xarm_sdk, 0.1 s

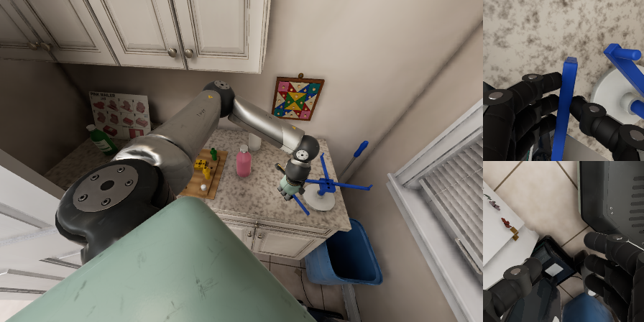R 60 -327 558, -1 0 -100, 0 100 0, 40, tips 0 -30 145, 23 28 146, 0 28 146, -23 28 146. L 526 167 1049, 28 5 -96, 93 -26 26, 6, tips 0 14 144, 23 -9 146, 0 -10 147, -23 -11 146. Base. Head 45 48. Camera 110 55 1664, 47 47 -74, 70 -71 0
right.set_servo_cartesian([59.7, -327.0, 558.5, -179.8, -0.8, -179.9])
right.set_gripper_position(268)
right.move_thumb(0.0, -29.9, 144.8)
right.move_index(23.0, 27.6, 146.4)
right.move_middle(0.0, 27.6, 146.4)
right.move_ring(-23.0, 27.6, 146.4)
left.set_servo_cartesian([526.4, 167.3, 1048.5, 164.7, -7.1, 76.3])
left.set_gripper_position(40)
left.move_thumb(0.0, 13.5, 143.9)
left.move_index(23.0, -9.2, 146.4)
left.move_middle(0.0, -10.1, 146.6)
left.move_ring(-23.0, -11.2, 146.0)
base.move(0.0, 0.0, 0.0)
head.move(44.7, 48.0)

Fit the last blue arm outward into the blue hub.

right.set_servo_cartesian([59.6, -326.8, 558.6, -179.7, -0.7, -179.9])
right.set_gripper_position(270)
right.move_thumb(0.0, -29.8, 144.9)
right.move_index(23.0, 27.9, 146.5)
right.move_middle(0.0, 27.9, 146.5)
right.move_ring(-23.0, 27.9, 146.5)
left.set_servo_cartesian([551.4, 131.2, 1064.4, 171.6, -8.2, 65.9])
left.set_gripper_position(0)
left.move_thumb(0.0, -10.1, 131.1)
left.move_index(23.0, 3.4, 141.1)
left.move_middle(0.0, 3.2, 141.0)
left.move_ring(-23.0, 1.6, 140.2)
base.move(-0.1, 0.0, 0.0)
head.move(44.6, 48.0)
